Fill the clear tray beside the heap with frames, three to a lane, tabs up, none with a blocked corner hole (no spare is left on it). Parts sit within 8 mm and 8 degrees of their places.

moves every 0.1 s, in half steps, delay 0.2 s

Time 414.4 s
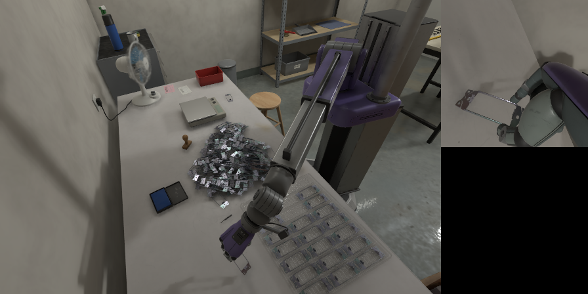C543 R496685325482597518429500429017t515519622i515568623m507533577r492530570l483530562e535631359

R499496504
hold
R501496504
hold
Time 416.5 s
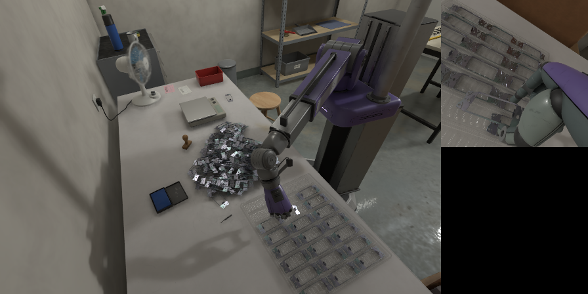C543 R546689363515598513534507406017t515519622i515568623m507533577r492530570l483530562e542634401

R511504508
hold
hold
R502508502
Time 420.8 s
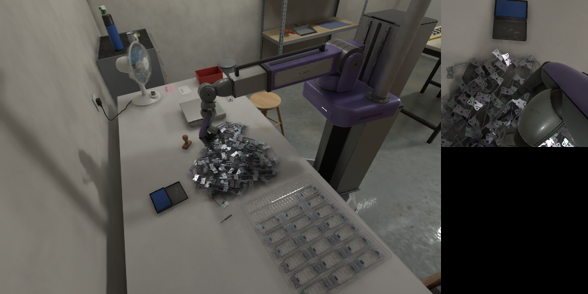C543 R481665437554578468419558503025t515517622i515578623m506536587r491531578l482532570e501609464

R461502637514580491500
R469504637514580493500
R475508638514578493500
R483510639514578493500
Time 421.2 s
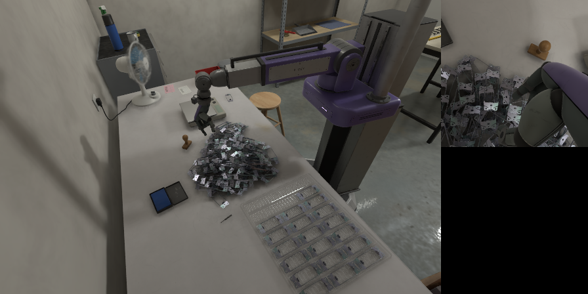C543 R472665462537578450436561548025t515517622i515578623m506536587r491531578l482532570e498608481

R489512639513576495500
R497514638513574495500
R506518638515574495500
R512520637515574495500
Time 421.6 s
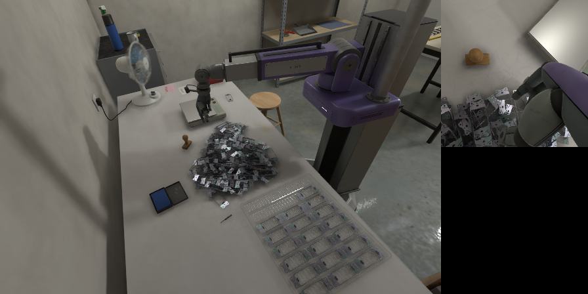C543 R468667488513582444472558577025t515517622i515578623m506536587r491531578l482532570e498609498

R519522635515574495500
R525524634515572495500
R532526631517570495500
R539528627517568495500
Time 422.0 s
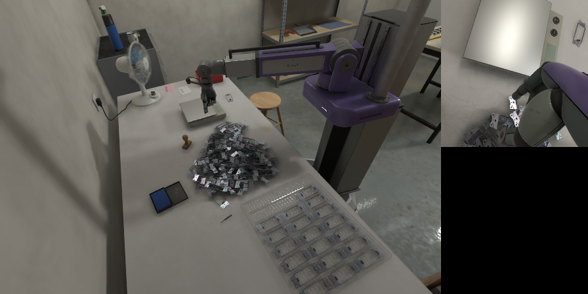C543 R469671514489586450514551585025t515517622i515578623m506536587r491531578l482532570e499612513

R545528626519568496500
R552530621519568498500
R559534619519568496500
R566536612519566496500
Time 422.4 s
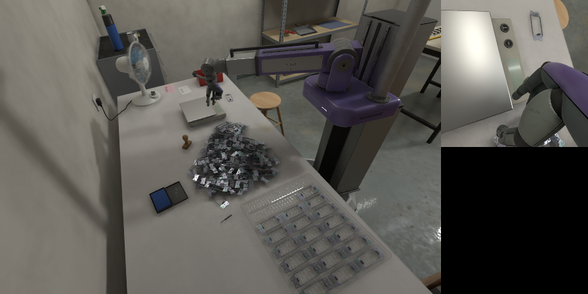C543 R476676539473591469552541575025t515517622i515578623m506536587r491531578l482532570e503617527

R571536607520564494500
R577538602520562494500
R576538594520558494500
R567534578517550495500
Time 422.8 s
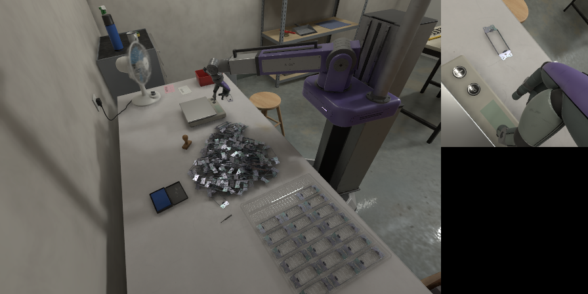C543 R488683562467594493580532550025t515517622i515578623m506536587r491531578l482532570e508624540

R551526558515538497500
R531516535509522498500
R515508515505510497500
hold
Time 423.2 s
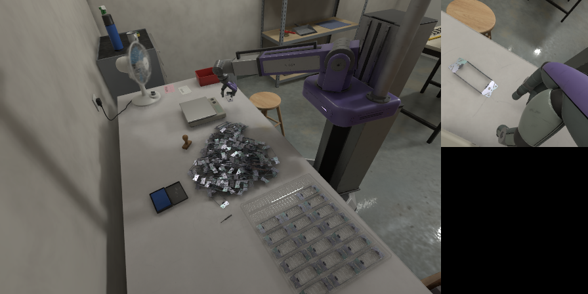C543 R500689576469594513593526526025t515517622i515578623m506536587r491531578l482532570e513630548

hold
hold
hold
hold
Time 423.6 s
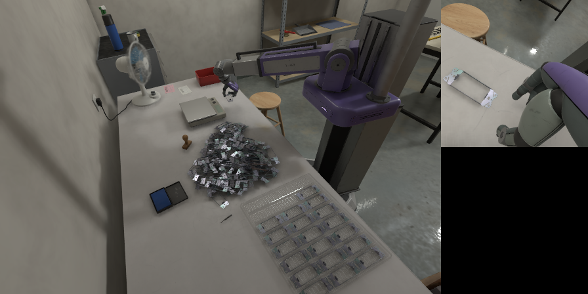C543 R501689577471595514594525525025t515517622i515578623m506536587r491531578l482532570e512630549

R500500498
hold
hold
R500498498
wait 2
Ri500501500
Rt500494501i500508500
Rt500484501i500517498
Rt500479500i500522496
Rt500479499i500518496
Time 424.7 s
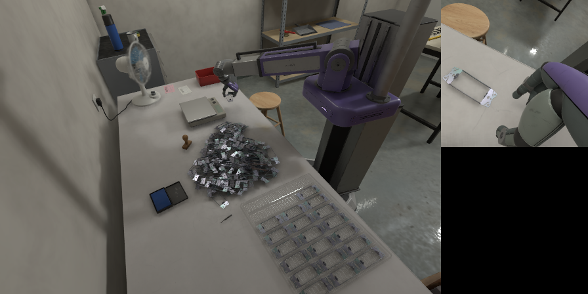C543 R501689577471595514594525525035t515511623i515586623m506537587r491531578l482532570e512631548

hold
hold
hold
hold
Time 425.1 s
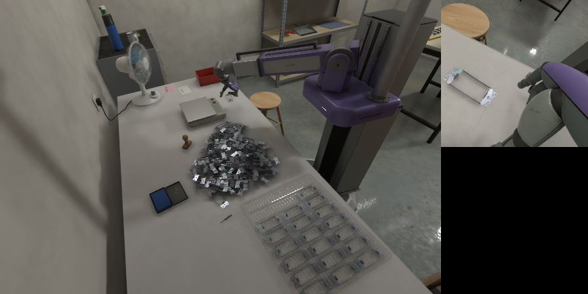C543 R501689577471595514594525525065t515490622i515603618m506537587r491531578l482532570e512631548

R502500502t500503500i500497501
R501502506498500498500t500507500i500494502
R499506514499500496500t500510500i500491503
R498508518498502491500t500511500i500490503
R497510522498502491500t500510497i500490497
R497510522496502489500t500511489i500489491
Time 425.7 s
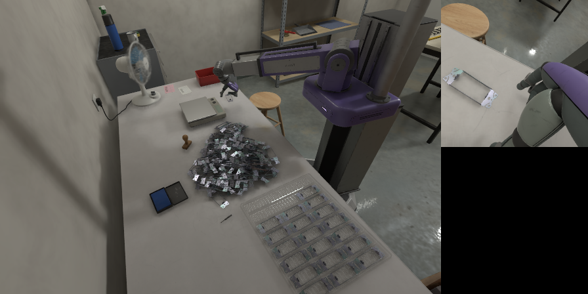C543 R501690578473595514594523524053t515498622i515596621m506537587r491531578l482532570e511632551

R497510522496500489500t500510487i500489485
R497510522496500489500t501509488i501490486
R499510522496502491500i501497493
R499510522496502491500t501505496i501497497
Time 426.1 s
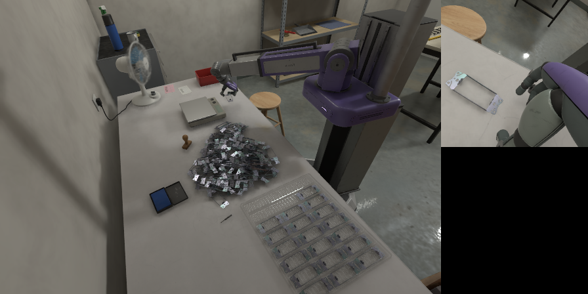C543 R501692582479597512596518523034t515511613i515583613m506537587r491531578l482532570e507634555

R499510524496502491500t500502499m500499499r500500499
R499510524496500489500t500502500i500497499m500498496r500499496l501500497
R499510522496502489500t500501499i500499499m501500500r500500499l500501501
R499510522496502489500m500501501
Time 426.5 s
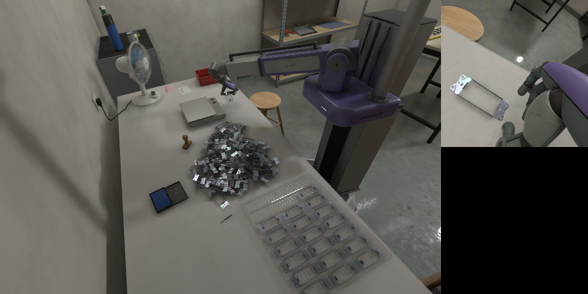C543 R501695587486599509597512521024t516518606i516577605m506536586r491531578l482532570e502637562

R497510522496502491500t500501499r500500501l500501502
R499510522496500491500
R499510522496502491500
R500508520496502491500
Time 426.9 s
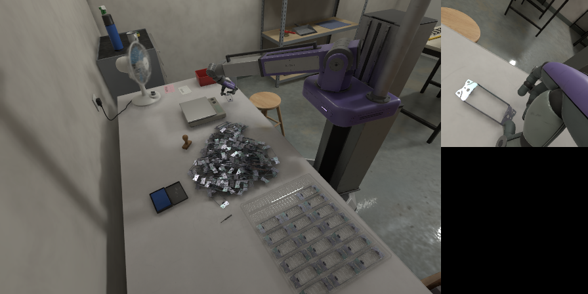C543 R501697591493600506598506520022t516519606i516577605m506536586r491531578l481532570e498640567

R501506516497502493500
R500504510499500496500
R501502504
hold
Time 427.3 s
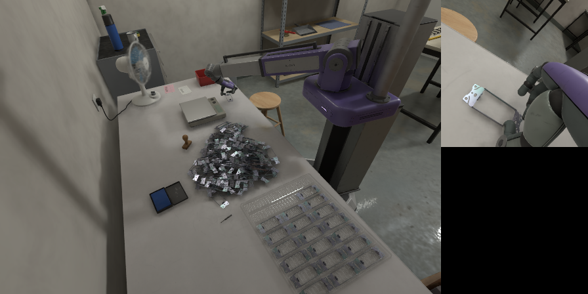C543 R501699595498600503598501519022t516519606i516577605m506536586r491531578l481533570e496642572

hold
hold
R500506498
R500514500
R502526500
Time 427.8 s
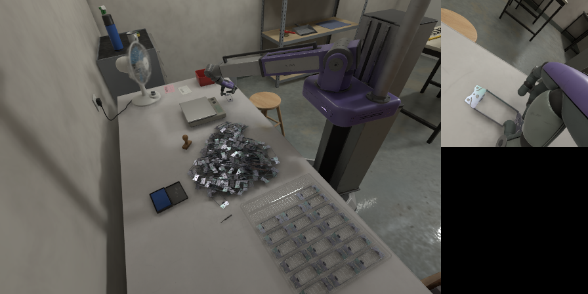C543 R501699595499600503598500519022t516519606i516577605m506536586r491531578l481533570e495643572

R502534500
R500532498
R500522498
R500512498
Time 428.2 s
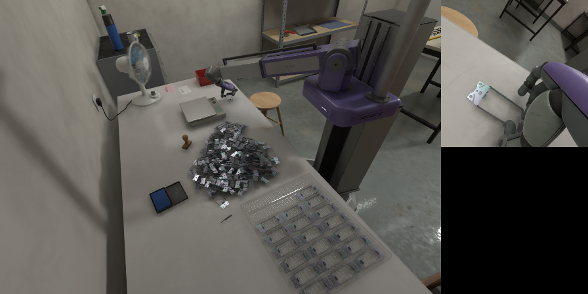C543 R501705596499600504598500519022t516519606i516577605m506536586r491531578l481533570e495648572

R502504500
hold
hold
hold
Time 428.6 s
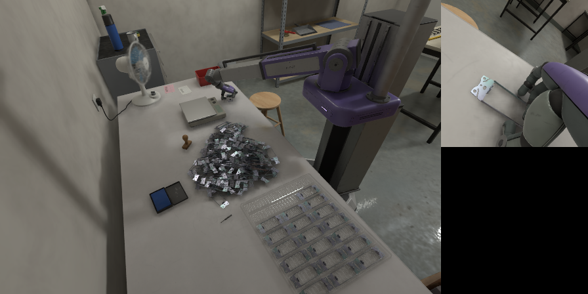C543 R501707595499600503598500519022t516519606i516577605m506536586r491531578l481533570e495650572

Rt500501499i500499500
Rt501505498i501495500
Rt501508499i501492501
Rt501510499i501490500
Rt501504500i499500500
Rt500502498i500498498m500499499r500500498l501500499
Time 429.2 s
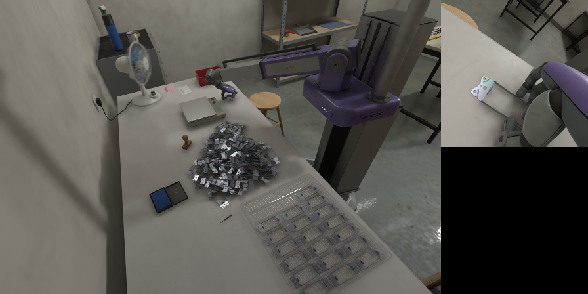C543 R501707595499600504598500519014t517525605i517571605m506536586r491531578l481533570e495649572

Rt500503498i500497498m500498496r500499496l502499497
Rt500505498i501494498l502499496
Rt501506498i501494498m500498496r500499496l502499496
Rt501507497i501493498m500498496r500499496l501499496
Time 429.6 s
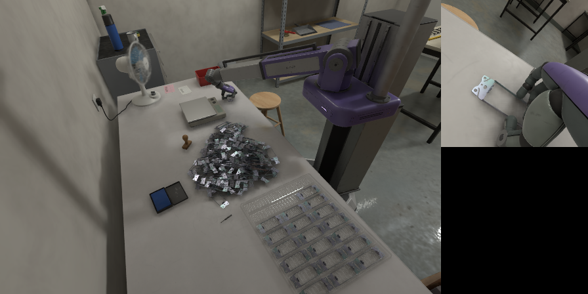C543 R501707595499600504598500519013t517525604i517571604m506535583r491531576l482532567e495649572

Rt500508497i501492498m500499496r500499496l501499496
Rm500499496r500499496l501500496
R500494500t500508497m501499496r500499496l501500496
R500484498i501491497m501499496r500499496l501500497
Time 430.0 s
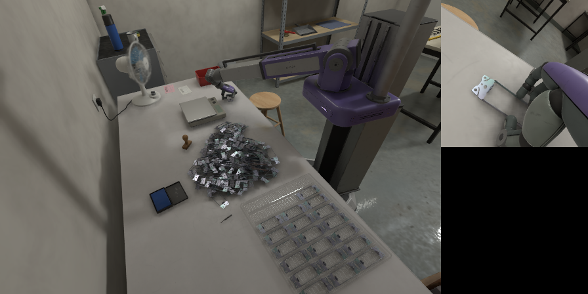C543 R501707595499600504598500519012t517525604i517571605m506533579r491529571l483531562e495649572

R500464498m500499496r500499496l500500497
R502440498m500499496r500500496
R502430500
R502436500m500500497r500500497l501500499
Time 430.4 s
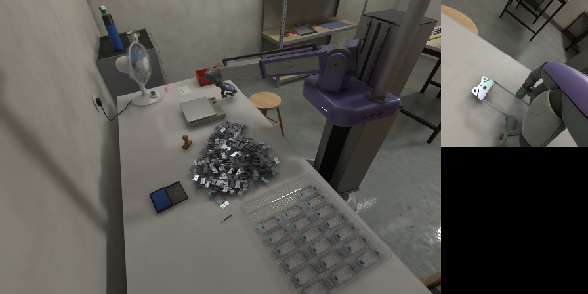C543 R501701595499600503598500519011t517526604i517571605m507532574r492528567l483531558e495644572

R500458500
R500478500m500501498r500500497
hold
hold
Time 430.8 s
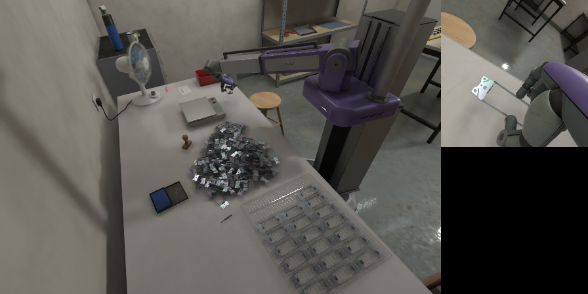C543 R501692595499600503598500519011t517526604i517571605m507532571r492528565l483531557e496636572

hold
R491494484500496500500t501509497i502490495
R478488467500492500500i502489495
R460476438500488502500t501510497
R447468419501484504500
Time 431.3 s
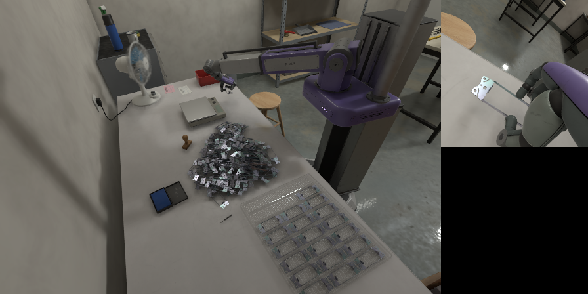C543 R499691593499600503598500522011t518525604i517571605m507532570r492528565l483531556e494636569

R437462399501478506500
R437464391499476506500
R440464385499476506500
R447464383499476506500
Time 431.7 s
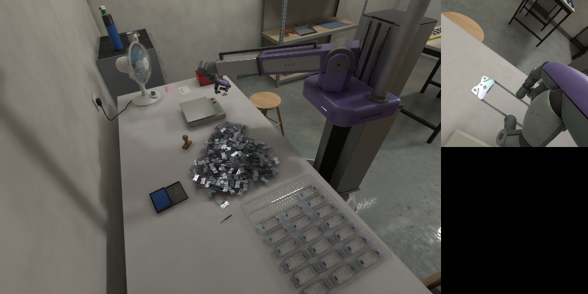C543 R488685575496600504594503534011t518525605i517571605m507532570r492528565l483531556e488630551

R452466379499476506500
R457468374497476505500
R463470374497476505500
R471474373497474504500
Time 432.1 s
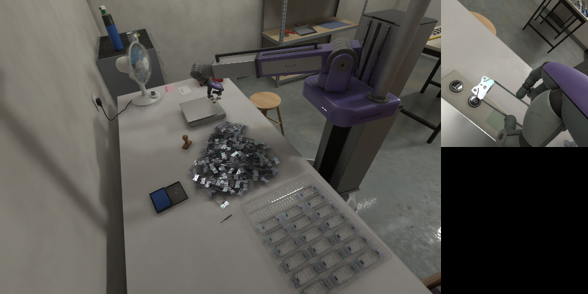C543 R477678552492600502587506549011t518525605i517571605m507532570r492528565l483531556e483623528

R478476371497474504500
R483476368495474503500
R489478369495476503500
R495480368495474503500
